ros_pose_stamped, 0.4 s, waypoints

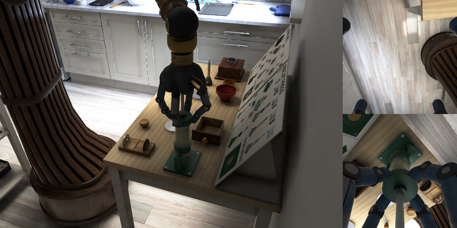R 701 -589 1075, 0 0 -100, -96 29 -1, 51, tips 0 -34 178, 35 0 178, 0 36 178, -36 0 178. L 662 346 1142, 0 0 -100, 35 -94 0, 195, tips 0 110 179, 110 0 179, 0 -110 179, -110 0 179. Base. Camera 719 -1293 1576, -6 82 -57, 100 6 -3
right_pose: {position: {x: 0.7007, y: -0.5887, z: 1.0748}, orientation: {x: -0.596, y: 0.803, z: -0.003, w: 0.000}}
right_gripper: {position: 0.0507}
right_thumb: {thumb_x: 0.0000, thumb_y: -0.0342, thumb_z: 0.1780}
right_index: {index_x: 0.0346, index_y: 0.0002, index_z: 0.1782}
right_middle: {middle_x: 0.0004, middle_y: 0.0361, middle_z: 0.1779}
right_ring: {ring_x: -0.0357, ring_y: -0.0002, ring_z: 0.1778}
left_pose: {position: {x: 0.6621, y: 0.3456, z: 1.1417}, orientation: {x: -0.984, y: -0.176, z: 0.001, w: 0.001}}
left_gripper: {position: 0.1954}
left_thumb: {thumb_x: 0.0000, thumb_y: 0.1097, thumb_z: 0.1788}
left_index: {index_x: 0.1099, index_y: 0.0000, index_z: 0.1788}
left_middle: {middle_x: 0.0000, middle_y: -0.1098, middle_z: 0.1788}
left_ring: {ring_x: -0.1098, ring_y: 0.0000, ring_z: 0.1788}
base: {forward: 0.0000, left: 0.0000, turn_left: 0.000}

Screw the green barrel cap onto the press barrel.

right_pose: {position: {x: 0.7007, y: -0.5884, z: 1.0722}, orientation: {x: -0.240, y: 0.971, z: -0.004, w: 0.001}}
right_gripper: {position: 0.0358}
right_thumb: {thumb_x: 0.0000, thumb_y: -0.0062, thumb_z: 0.1630}
right_index: {index_x: -0.0056, index_y: 0.0009, index_z: 0.1542}
right_middle: {middle_x: 0.0001, middle_y: -0.0037, middle_z: 0.1542}
right_ring: {ring_x: 0.0040, ring_y: -0.0012, ring_z: 0.1539}
left_pose: {position: {x: 0.6622, y: 0.3456, z: 1.1416}, orientation: {x: -0.984, y: -0.176, z: 0.001, w: 0.001}}
base: {forward: 0.0000, left: 0.0001, turn_left: 0.000}
